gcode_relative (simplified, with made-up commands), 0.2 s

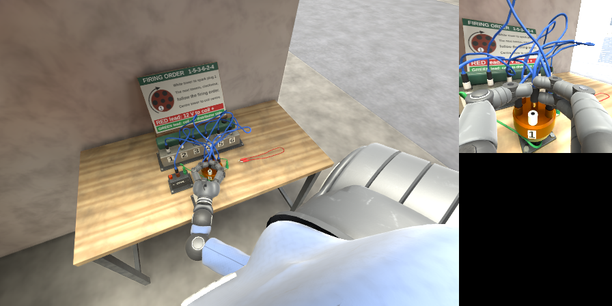R 612 -333 155, 75 -66 1, -66 -75 -4, 4, tips 0 -16 158, 15 4 161, -15 15 161. Base. Head -38 50. Camera 113 -52 899, 51 -40 -77, -62 -78 0

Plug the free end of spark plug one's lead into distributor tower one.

G91 G1 X1.2 Y0.8 Z-0.5 A0.0 B0.0 C0.0 S0.0
